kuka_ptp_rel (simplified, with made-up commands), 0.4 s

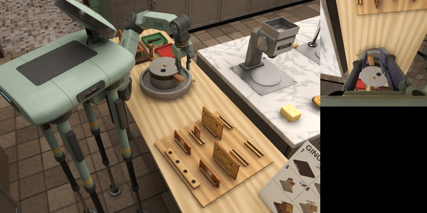R joints -32 121 52 115 52 106 11, 489 -205 264, 14 0 -99, -94 32 -13, 33. Torso joints 620. Base. Camera -361 -884 1045, 51 52 -69, 68 -73 -5

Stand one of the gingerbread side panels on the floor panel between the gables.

PTP_REL {A1 19.62, A2 -1.03, A3 5.05, A4 -3.02, A5 2.11, A6 0.34, A7 -14.98}
